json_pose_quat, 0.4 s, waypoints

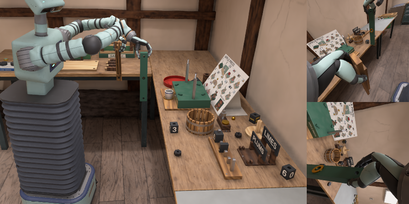R 588 9 1172, 25 -56 -79, 97 20 16, 35, tips 12 10 105, 16 57 105, 3 58 105. L 378 342 1090, -21 -44 -87, -94 35 5, 28, tips 13 -16 104, 17 -55 105, 5 -59 105. Base. Camera 730 -1499 1689, -5 88 -47, 100 7 3
{"right": {"position": [0.588, 0.009, 1.172], "rotation": [0.293, 0.618, 0.716, -0.140], "gripper": 0.035, "thumb": [0.012, 0.010, 0.105], "index": [0.016, 0.057, 0.105], "middle": [0.003, 0.058, 0.105]}, "left": {"position": [0.378, 0.342, 1.090], "rotation": [0.221, 0.556, -0.792, 0.123], "gripper": 0.028, "thumb": [0.013, -0.016, 0.104], "index": [0.017, -0.055, 0.105], "middle": [0.005, -0.059, 0.105]}, "base": [0.000, 0.000, 0.000]}

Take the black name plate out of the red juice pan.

{"right": {"position": [0.585, 0.010, 1.174], "rotation": [0.293, 0.617, 0.716, -0.140], "gripper": 0.020, "thumb": [0.013, 0.046, 0.094], "index": [0.017, 0.037, 0.097], "middle": [0.004, 0.047, 0.101]}, "left": {"position": [0.374, 0.344, 1.091], "gripper": 0.013, "thumb": [0.013, -0.036, 0.099], "index": [0.016, -0.047, 0.103], "middle": [0.004, -0.048, 0.101]}, "base": [0.017, -0.008, -0.005]}
